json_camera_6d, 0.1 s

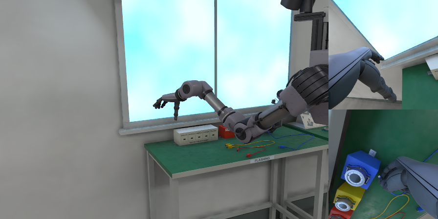R 622 109 1812, -89 45 -9, 41 88 25, 2, tips 21 52 119, 23 70 125, 5 68 125, -11 33 67, -26 31 62. L 20 13 1486, -24 84 48, 65 51 -57, 96, tips 15 12 123, 26 -105 124, 5 -106 125, -16 -106 122, -40 -102 103. Base. Camera 555, -4 -98 -21
{"right": {"position": [0.622, 0.109, 1.812], "rotation": [-0.193, -0.183, 0.964, 0.413, 0.876, 0.249], "gripper": 0.002, "thumb": [0.021, 0.052, 0.119], "index": [0.023, 0.070, 0.125], "middle": [0.005, 0.068, 0.125], "ring": [-0.011, 0.033, 0.067], "little": [-0.026, 0.031, 0.062]}, "left": {"position": [0.020, 0.013, 1.486], "rotation": [0.724, -0.170, 0.668, 0.645, 0.508, -0.570], "gripper": 0.096, "thumb": [0.015, 0.012, 0.123], "index": [0.026, -0.105, 0.124], "middle": [0.005, -0.106, 0.125], "ring": [-0.016, -0.106, 0.122], "little": [-0.040, -0.102, 0.103]}, "base": [0.000, 0.000, 0.000]}

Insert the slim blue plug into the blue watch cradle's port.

{"right": {"position": [0.623, 0.112, 1.802], "rotation": [-0.244, -0.218, 0.945, 0.495, 0.810, 0.315], "gripper": 0.000, "thumb": [0.021, 0.063, 0.113], "index": [0.021, 0.057, 0.121], "middle": [0.005, 0.063, 0.124], "ring": [-0.011, 0.032, 0.067], "little": [-0.025, 0.031, 0.062]}, "left": {"position": [0.019, 0.013, 1.486], "rotation": [0.724, -0.169, 0.669, 0.645, 0.509, -0.570], "gripper": 0.096, "thumb": [0.015, 0.012, 0.123], "index": [0.026, -0.105, 0.124], "middle": [0.005, -0.106, 0.125], "ring": [-0.016, -0.106, 0.122], "little": [-0.040, -0.102, 0.103]}, "base": [0.000, 0.000, 0.000]}
